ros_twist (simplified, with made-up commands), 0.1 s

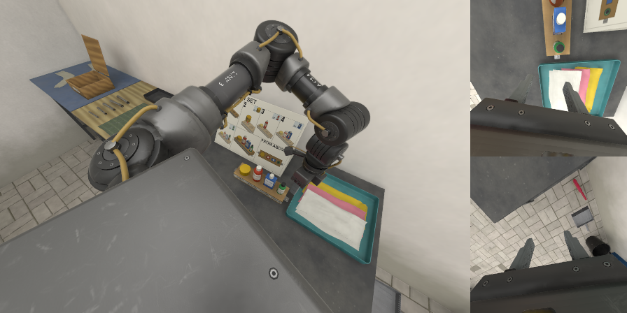R 421 -358 183, 0 0 -100, 100 0 0, 60. L 451 131 201, 0 0 -100, 100 -1 0, 60. Base. Camera 97 60 711, 39 49 -78, 79 -62 0

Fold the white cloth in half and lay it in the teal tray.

finished: true
